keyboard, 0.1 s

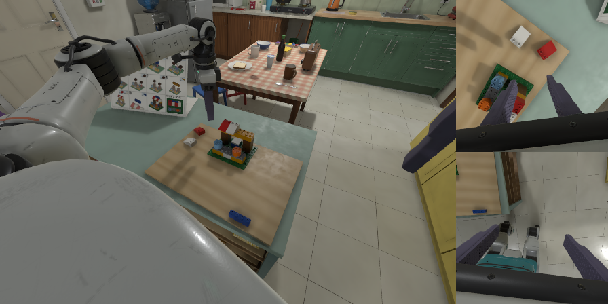R 256 141 84, 0 100 0, 75 0 -66, 128. L -70 375 584, 0 100 -1, -20 1 98, 58. Base. Head 41 45. Camera 511, 0 71 70, 100 0 0

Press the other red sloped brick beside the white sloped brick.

L> a15 f15 w10 q7
